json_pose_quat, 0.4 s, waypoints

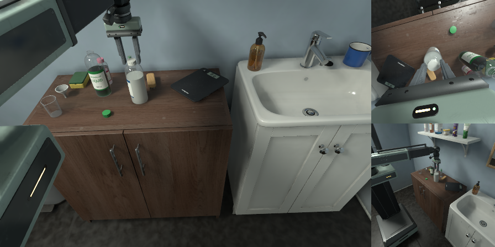R 190 700 184, 0 0 -100, -100 0 0, 42. Camera 389 -64 587, -1 72 -69, 100 -2 -4
{"arm": {"position": [0.190, 0.700, 0.184], "rotation": [0.002, -0.706, 0.708, 0.000], "gripper": 0.042}}

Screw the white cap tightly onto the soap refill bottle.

{"arm": {"position": [0.190, 0.700, 0.202]}}
